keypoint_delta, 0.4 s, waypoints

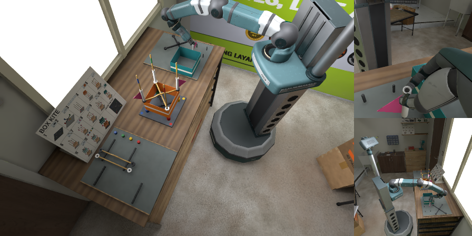R 73 959 1087, 52 83 20, 36 0 -93, 1, tips 15 34 125, 17 58 126, 6 42 67. Base. Camera 1076, -3 88 48, 100 3 0

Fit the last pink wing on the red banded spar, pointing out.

R486454473504492515499496523t501510497i501491497m500500500 B500500500
